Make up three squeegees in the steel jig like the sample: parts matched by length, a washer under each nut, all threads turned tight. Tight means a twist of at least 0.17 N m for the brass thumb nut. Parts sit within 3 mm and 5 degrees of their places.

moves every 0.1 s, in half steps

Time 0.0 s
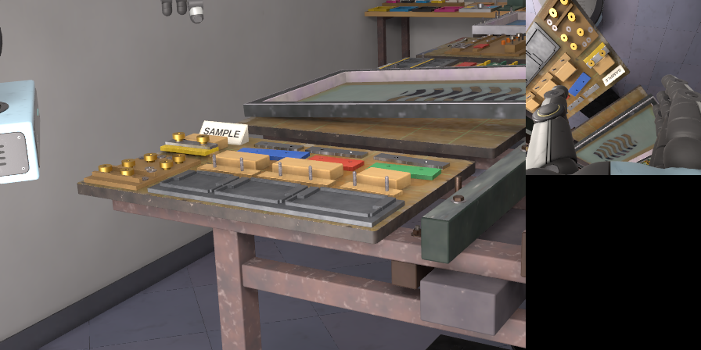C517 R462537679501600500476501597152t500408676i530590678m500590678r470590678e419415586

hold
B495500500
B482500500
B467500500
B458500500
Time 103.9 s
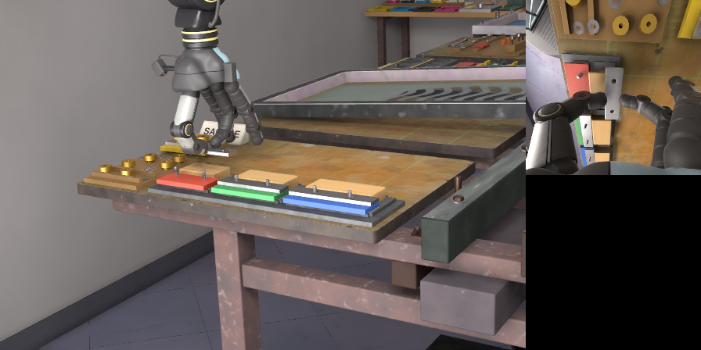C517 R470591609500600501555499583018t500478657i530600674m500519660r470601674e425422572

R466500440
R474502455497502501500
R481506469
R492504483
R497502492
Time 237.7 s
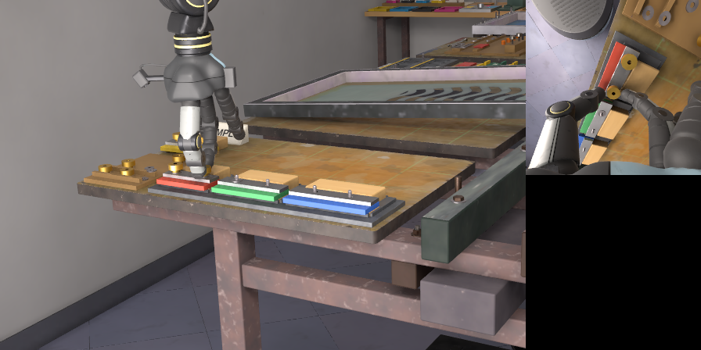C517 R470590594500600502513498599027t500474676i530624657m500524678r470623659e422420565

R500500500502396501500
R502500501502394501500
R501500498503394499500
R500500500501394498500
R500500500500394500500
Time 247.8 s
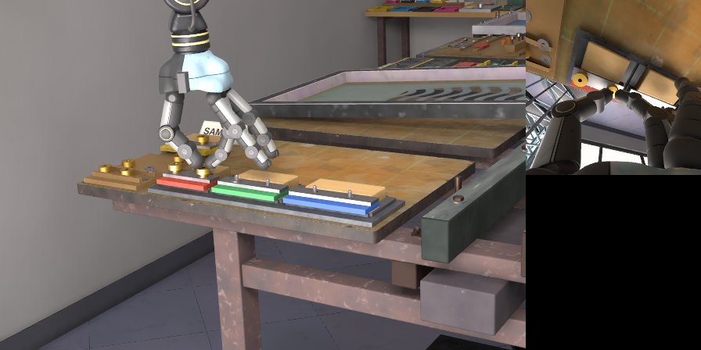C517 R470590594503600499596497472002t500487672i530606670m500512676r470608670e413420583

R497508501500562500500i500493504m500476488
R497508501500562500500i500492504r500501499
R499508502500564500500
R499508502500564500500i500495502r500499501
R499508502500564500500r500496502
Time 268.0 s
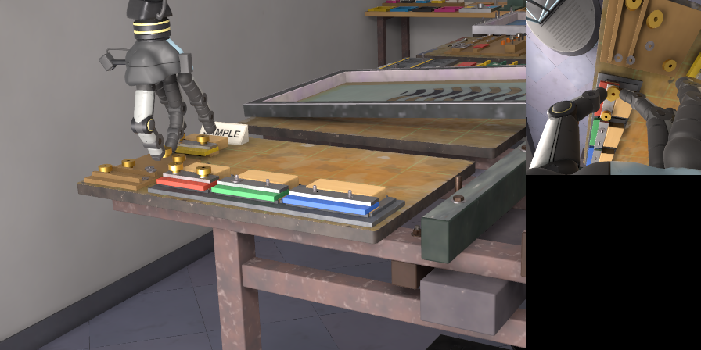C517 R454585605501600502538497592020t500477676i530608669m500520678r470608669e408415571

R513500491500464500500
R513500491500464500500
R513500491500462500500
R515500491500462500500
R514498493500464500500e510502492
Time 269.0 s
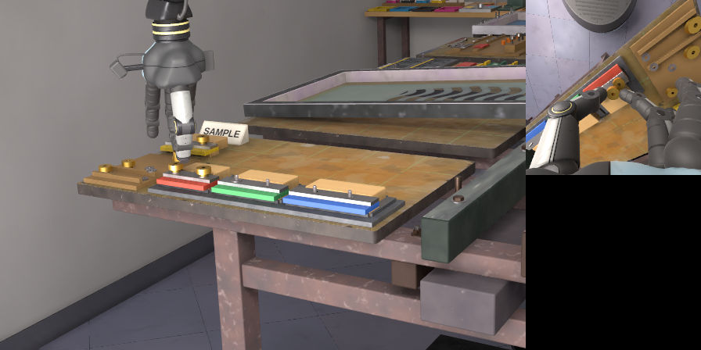C517 R461585600499600502470498595020t500477676i530608669m500520678r470608669e415417564

R513500491501462498500
R515500491500464500500
R514498493500464500500
R513498491500464500500
R513500491500464500500
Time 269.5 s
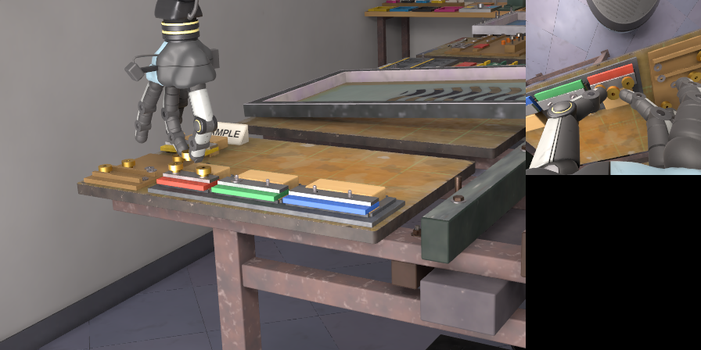C517 R465585598498600502439498579020t500477676i530608669m500520678r470608669e418417560

R513500491500464500500
R515500491500464500500
R515500491502462501500
R516500490500462500500
R514500489501464498500
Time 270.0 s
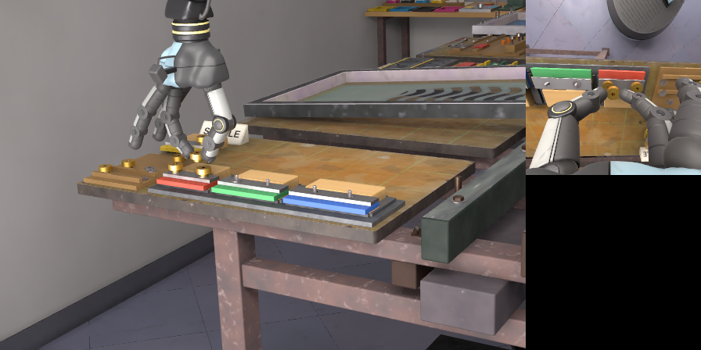C517 R469585595497600501415497553020t500477676i530608669m500520678r470608669e422419556

R513500491501464498500
R513500491500464500500
R516500490500464500500
R516500490500464500500
R516498490500462500500
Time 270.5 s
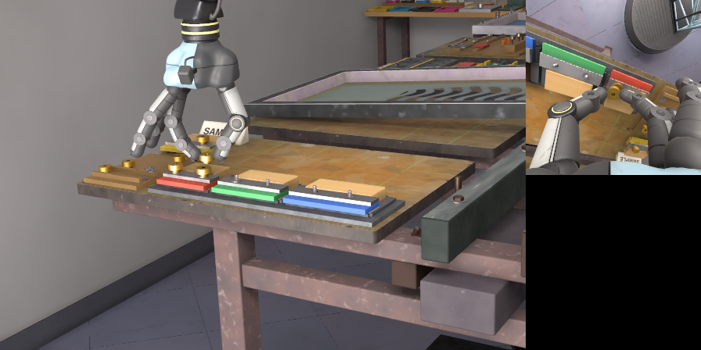C517 R472586592497600501402497522020t500477676i530608669m500520678r470608669e426420551

R518498489500462500500
R518500489500464500500
R517500488500464500500
R518500489501464498500
R521502488501464498500e511506485
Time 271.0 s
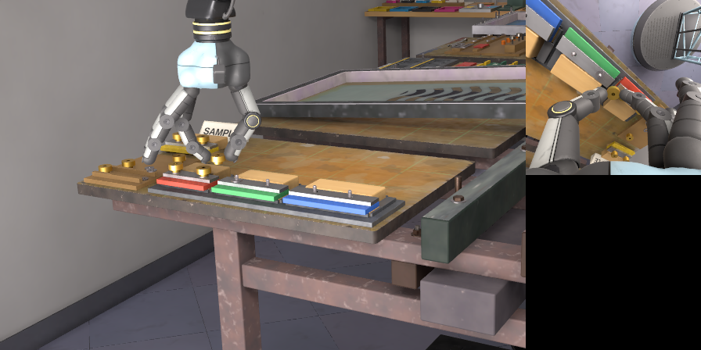C517 R477585590497600500401497490020t500477676i530608669m500520678r470608669e429422545

R519502487500466500500e513508486
R512502492500476500500e509506491
hold
hold
hold
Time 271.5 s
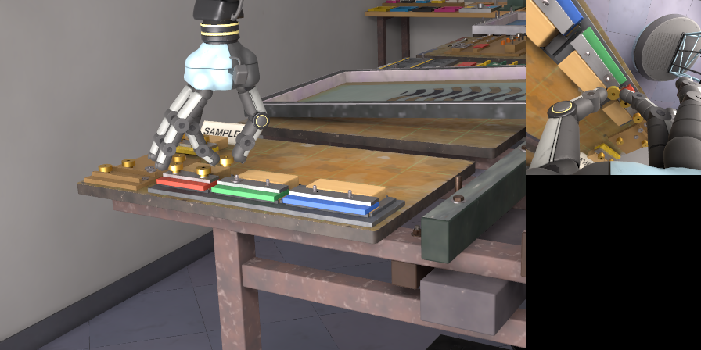C517 R480586588498600499405497470020t500477676i530608669m500520678r470608669e431423543

hold
R510502493500486500500
R519506487500470500500
R520510485500468500500e525516470
R516510490500476500500e525518465
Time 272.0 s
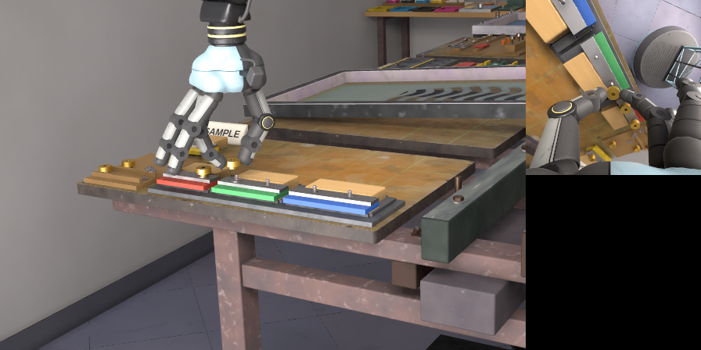C517 R483587585497600499411497455020t500477676i530608669m500520678r470608669e434425540

R507506494500486500500
R503502497
hold
hold
hold
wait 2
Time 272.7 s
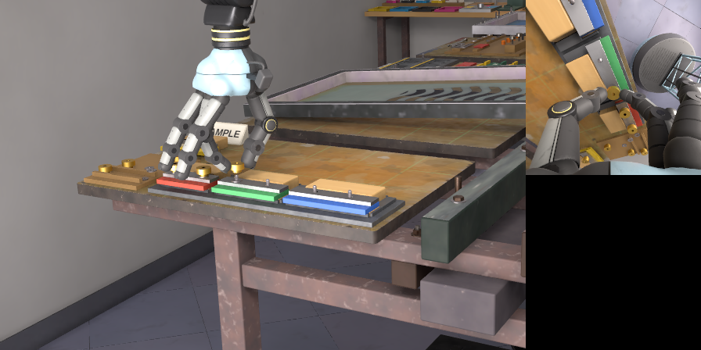C517 R484588585498600499414497449020t500477676i530608669m500520678r470608669e436427537

hold
R499502502499500497500
hold
R497504501498498499500
R498506499
R500510500
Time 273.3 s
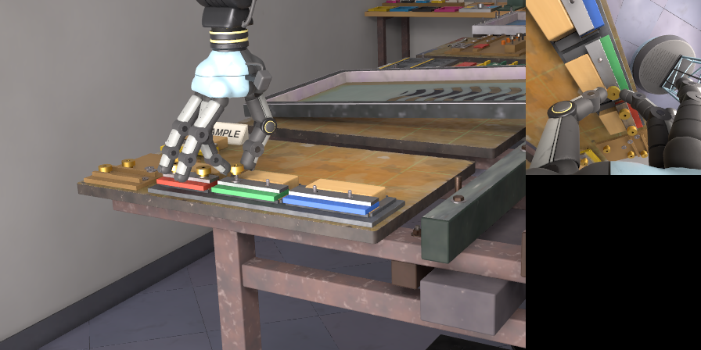C517 R484589585499600498414498449020t500477676i530608669m500520678r470608669e436427538

R500510500
R500510500
R500508500
hold
R500500500
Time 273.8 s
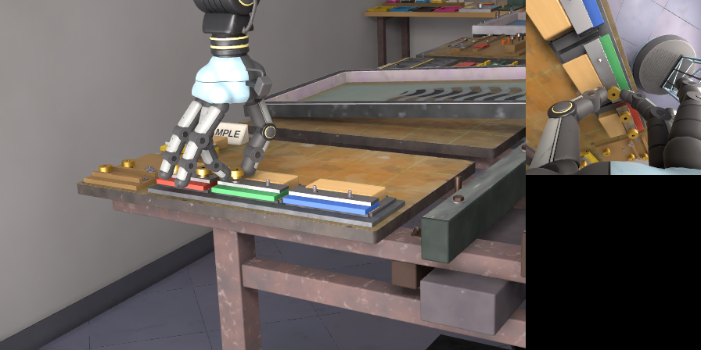C517 R484591585499600498414497449020t500478676i530608669m500521678r470608669e438428539

hold
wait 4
R500500500502516501500
R500498500502534501500
R500498500502556501500
R500500500502574501500
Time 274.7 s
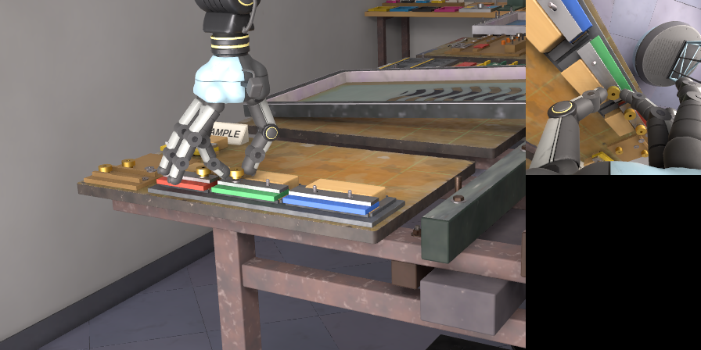C517 R484591585498600499405498470020t500477676i530608669m500521678r470608669e437427540

R501500498499590502500
R501500498499602502500
R500500500500606500500
R500498500500608500500
R499500497499608502500
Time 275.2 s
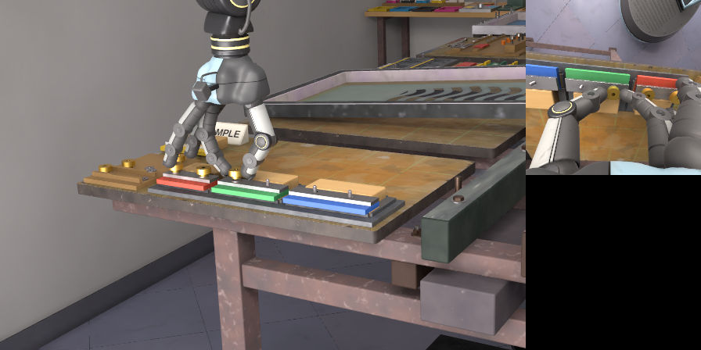C517 R484591585498600502419497559020t500477676i530608669m500521678r470608669e433424549

R500500500499608502500
R498500499498608499500
R498500499498606499500
R500500500500606500500
R500500500500604500500e481496546
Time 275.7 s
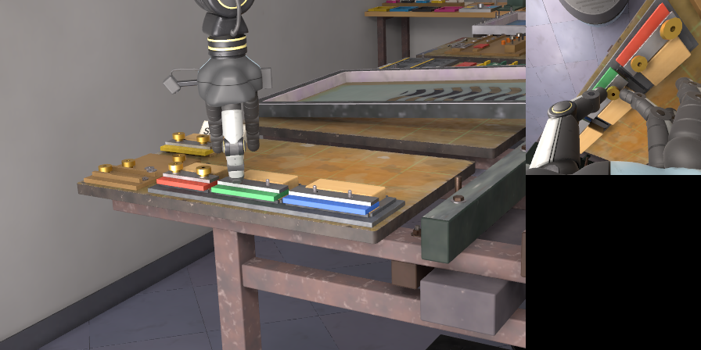C517 R484591585500600503506497600020t500477676i530608669m500521678r470608669e429423560

R498498499499604502500
R497500501499602502500
R500500500500602500500
R500500500498602499500
R499500502498604499500
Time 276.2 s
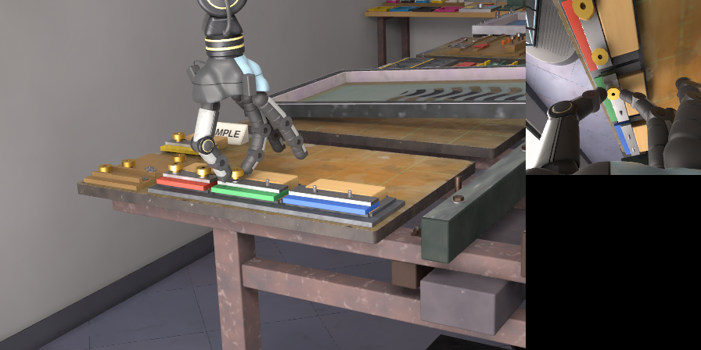C517 R484591585502600502586497552020t500477676i530608669m500521678r470608669e424423572

R499500502500604500500
R500500500500602500500
R500500500500602500500e480508557
R499500502500602500500
R499500502498602499500
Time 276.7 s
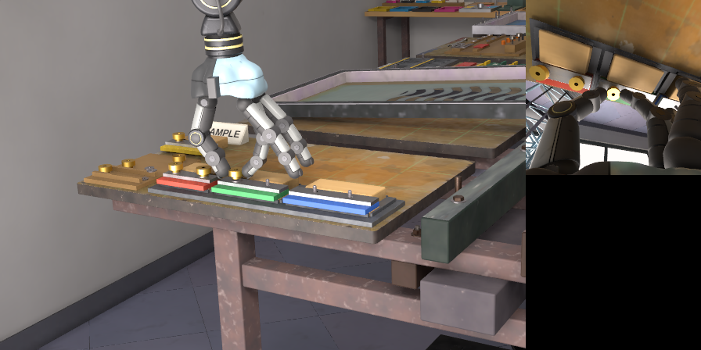C517 R483591585502600500591498459020t500477676i530608669m500521678r470608669e420424586

R500500500497604501500
R500500500500604500500
R502500501500602500500
R500500500500602500500
R502500501500604500500
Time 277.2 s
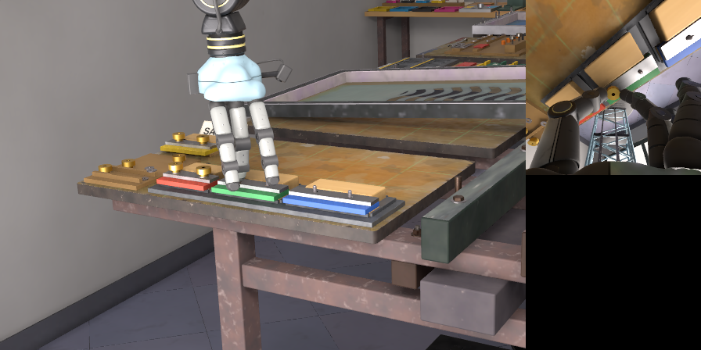C517 R483591585500600498518498402020t500477676i530608669m500521678r470608669e416429600

R502500501498604499500
R501498498498602499500
R500500500500602500500
R500500500500602500500e488534556
R501500498500600500500
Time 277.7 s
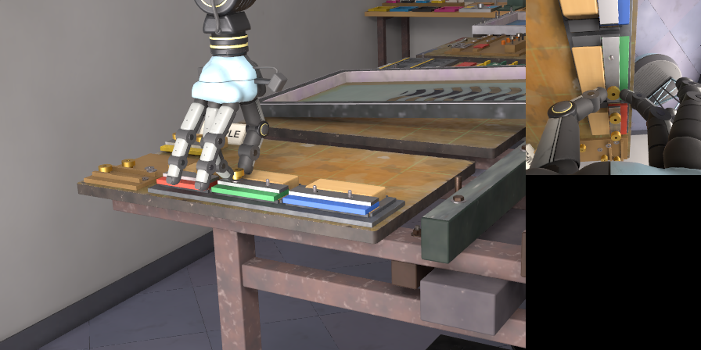C517 R484591585498600498429497429020t500477676i530608669m500521678r470608669e412436615

R500500500500588500500
R501500498500572500500
R501500498500548500500
R500500500500520500500
hold
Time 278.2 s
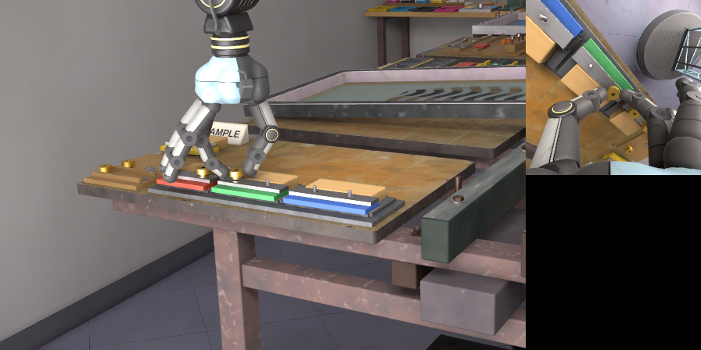C517 R484591585497600499403497478020t500477676i530608669m500521678r470608669e410442622

R501498498500500500500
hold
hold
hold
R500498500500494500500t500502499m500498499
R500498500500486500500t500499500m500499500e498498499
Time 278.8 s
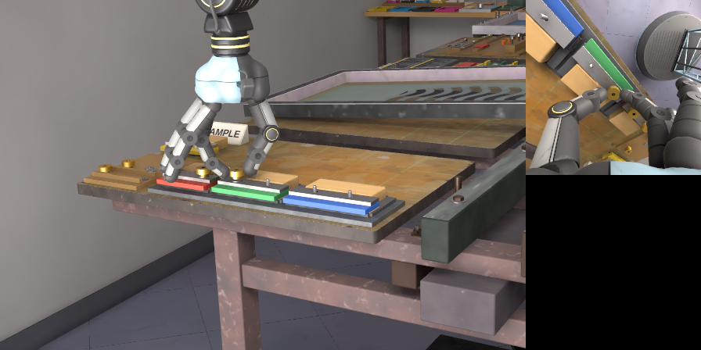C517 R484591585497600499403497475020t500477676i530608669m500521678r470608669e410441622

R501498498500474500500m500501500
R498498499500458500500t500499500
R498498499500432500500t500499500m500501500
R498500499500412500500t500498500m500501500
R500500500500402500500t500497500m500502500
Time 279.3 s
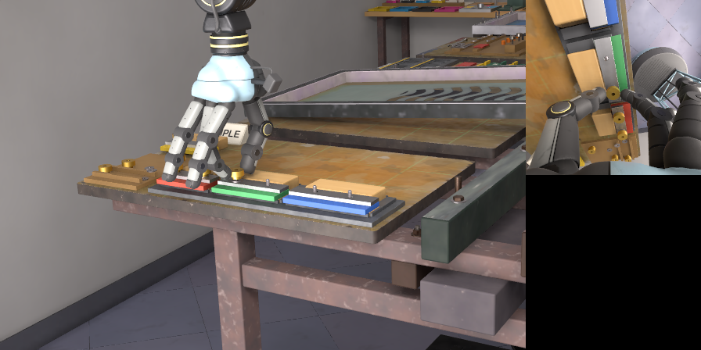C517 R483590585498600498433497426024t500475676i530608669m500523678r470608669e412436615

R500500500500400500500
R500498500500398500500i500504498r500504498
R500498500500398500500i500510493r500510493
R500500500500398500500i500512492r500512491e514478451
R498500499500398500500t500501500i500510492r500510492
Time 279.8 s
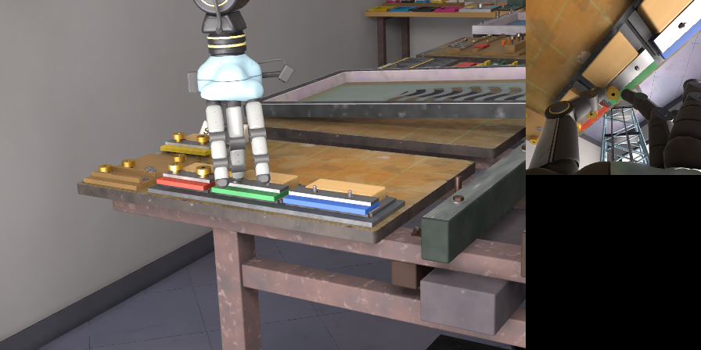C517 R484590585501600497522497402027t500473676i530620661m500524678r470618662e415429601

R500500500500398500500i500506495r500507494
R501500498502398501500i500503497r500505496
R501500498502400501500
R498498499500400500500
R498498499500398500500i500505496
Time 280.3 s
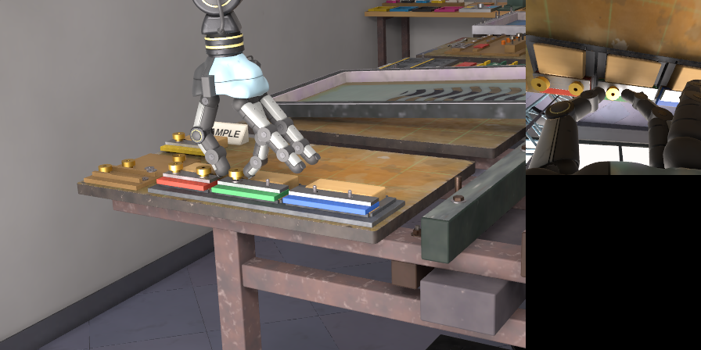C517 R484590585503600499592497462026t500474676i530621660m500524678r470625657e419424587

R500500500500398500500
R501500498502398501500
R498500499502398501500i500501499e516494457
R498500499500400500500
R500500500500400500500
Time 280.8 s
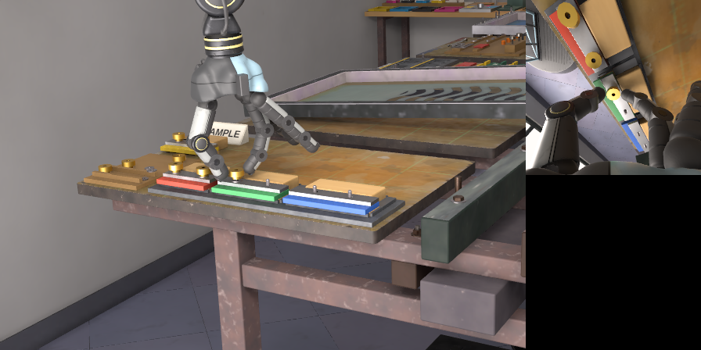C517 R483591585502600501585498553026t500474676i530624657m500524678r470625657e423422575

R501500498500398500500
R501500498502398501500
R500500500502398501500
R502500501500396500500
R500500500500394500500
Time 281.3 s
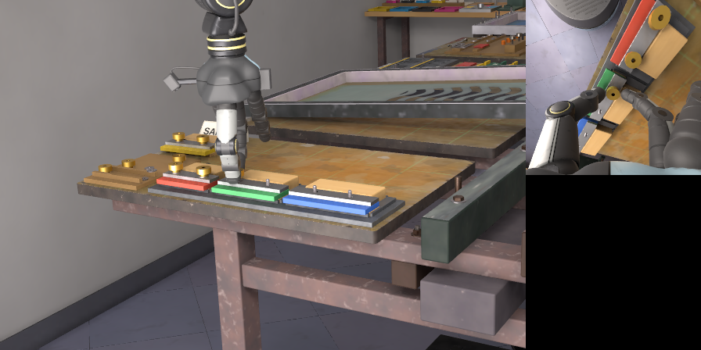C517 R484591585500600502504498600026t500474676i530624657m500524678r470625657e428422562

R500500500502394501500
R501500498502394501500
R501500498501394498500
R500500500501394498500e514508465
R499500502500394500500
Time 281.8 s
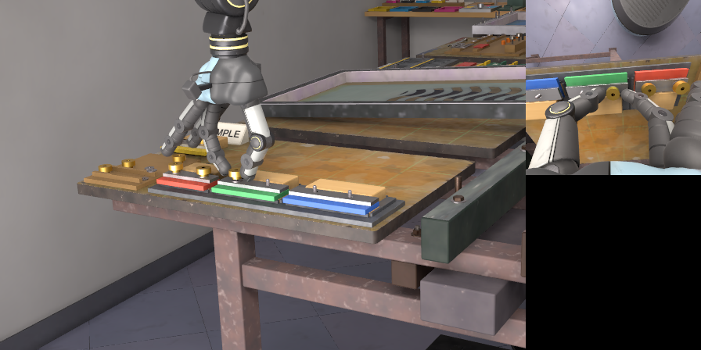C517 R484591585498600501418498557026t500474676i530624657m500524678r470625657e432424551

R500500500500394500500
R501500498502394501500
R500500500502394501500
R500500500500400500500
R499500502501418498500
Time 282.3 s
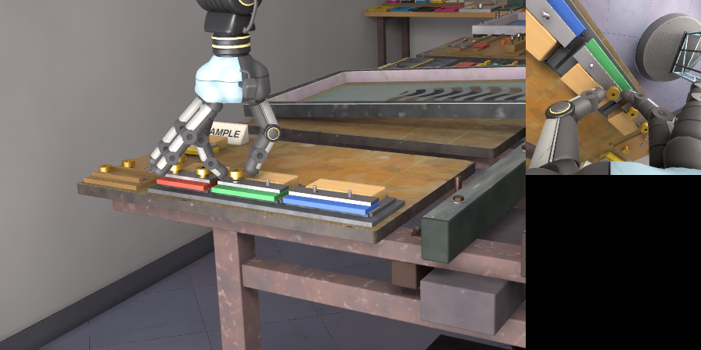C517 R484591585497600499406497466026t500474676i530624657m500524678r470625657e437427540

R497500501500444500500
R498500499500472500500
hold
R500500500
hold
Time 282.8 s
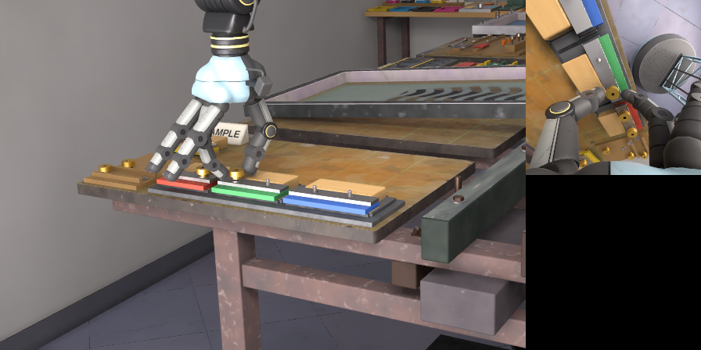C517 R484591585498600499414497448026t500474676i530624657m500524678r470625657e438428537

hold
hold
R500500500500506500500t500503500m500497500
R500500500500514500500t500506500m500495500
R500500500500528500500m500495500
R500500500500544500500t500502499i500499500m500498499
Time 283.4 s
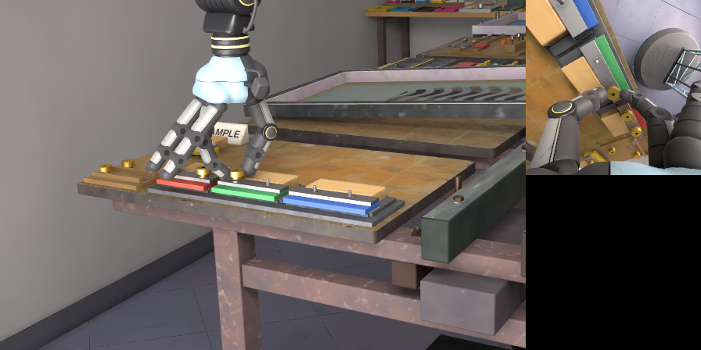C517 R484591585498600499409497459020t500477676i530624657m500521679r470625657e438428538

R500500500500570500500t500502498i500496504m500496498r500496503
R500500500500594500500i500493506r500494505
R500498500499606502500t500505499i500492506m500493499r500493506
R500498500499608502500i500493506r500492506
R500498500500606500500i500493505r500493506
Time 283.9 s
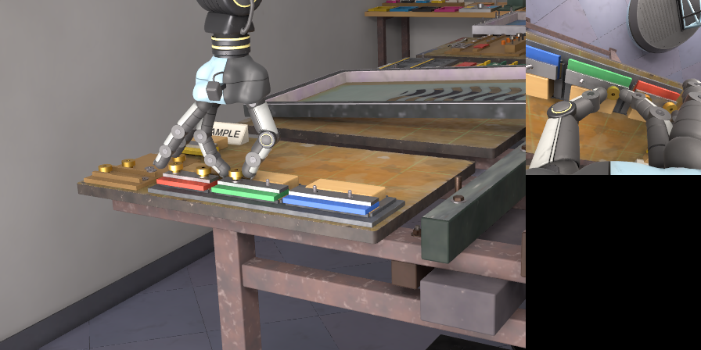C517 R484591585497600501409497540019t500477676i530616664m500520679r470617663e434425547

R498500499500606500500i500494504m500494498
R498500499499606502500i500498501r500496502
R500500500499606502500i500498501r500501499
R500500500500606500500i500497502r500501499
R500500500498606499500r500497502
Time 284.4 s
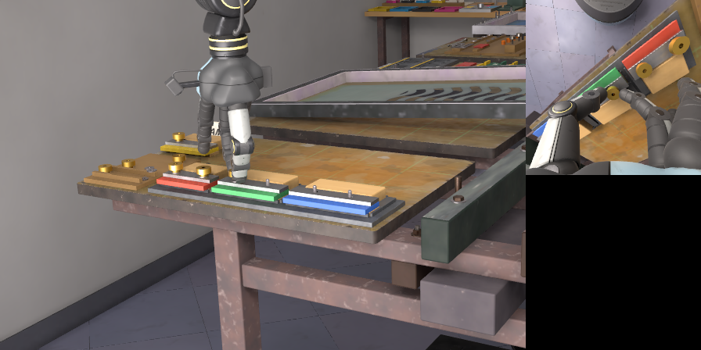C517 R484591585499600503484497599019t500477676i530610668m500520679r470613666e430423557

R500500500497608501500r500496502
R500500500499606502500
R500500500500602500500r500498501
R500500500500602500500
R500500500500602500500
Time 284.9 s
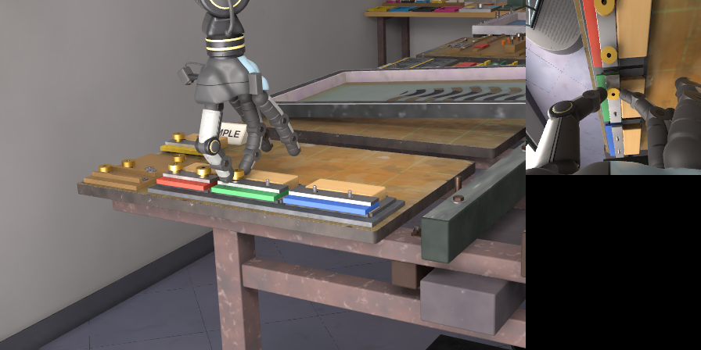C517 R484591585502600502573497568019t500477676i530608670m500520678r470608669e426422568

R500500500498602499500
R500500500498602499500e479504556
R500500500500602500500
R500500500500602500500
R501500498500602500500
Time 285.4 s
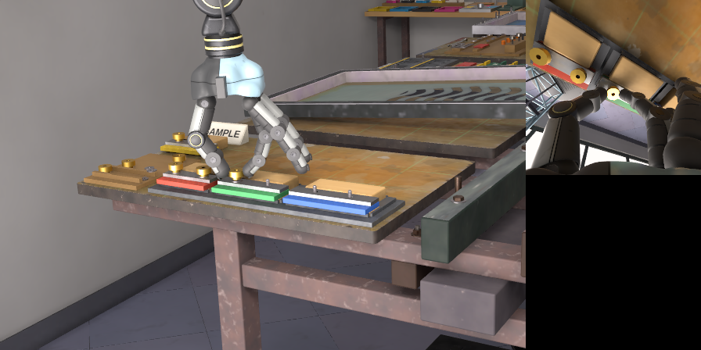C517 R484591585503600500598497479019t500477676i530608670m500520678r470608669e421423581

R500500500499600502500
R500500500499600502500
R500500500498602499500
R500500500498602499500
R502500501500602500500e483520561
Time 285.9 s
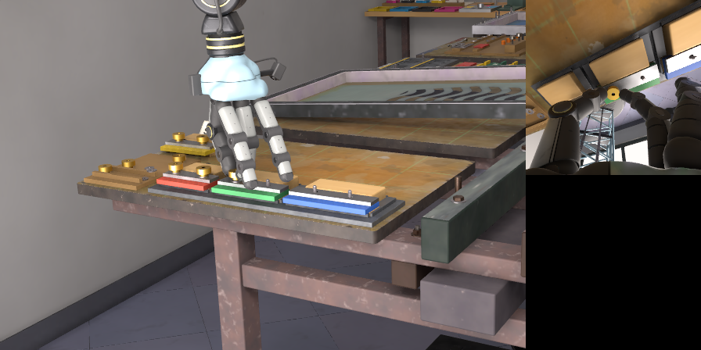C517 R483591585501600498540498408019t500477676i530608670m500520678r470608669e417427595

R502500501500602500500
R500498500498602499500
R500500500500602500500
R501500498500602500500
R501500498500602500500
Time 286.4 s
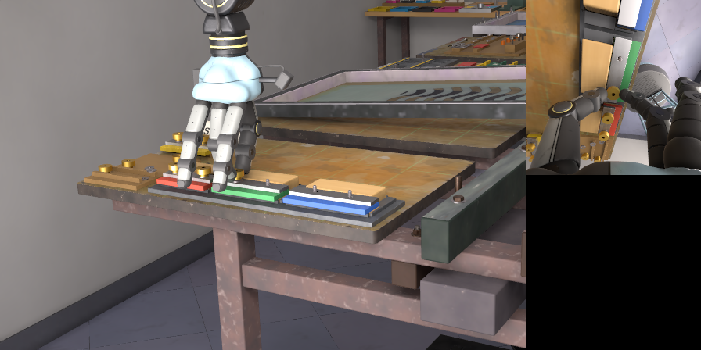C517 R484591585499600498448498415019t500477676i530608670m500520678r470608669e413433610

R500500500500602500500
R500500500500594500500
R501500498500576500500
R501500498500554500500e493522534
R501498498500526500500
